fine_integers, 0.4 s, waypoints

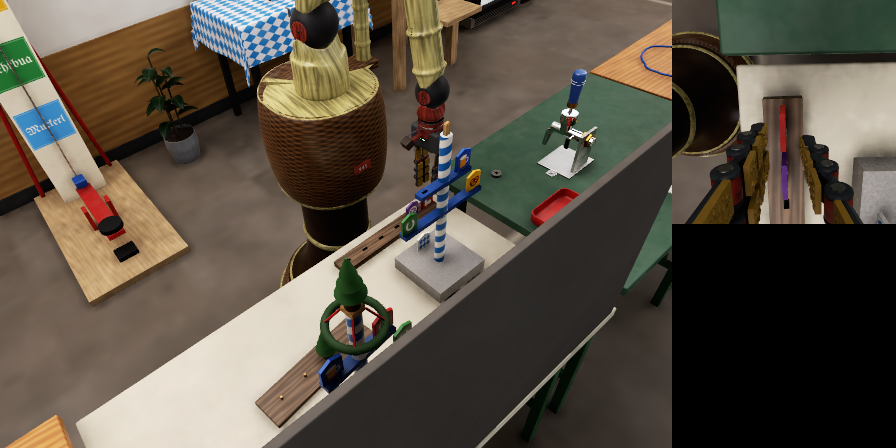R 373 101 114, -1 -1 -100, 100 10 -1, 28. Base. Camera 1168 -638 1012, -63 34 -69, 56 82 -10
37349,10078,11373,-21108,-23228,192,2799,0,0,0

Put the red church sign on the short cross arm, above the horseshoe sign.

37278,10128,5401,-21128,-23235,135,2799,-4,0,0
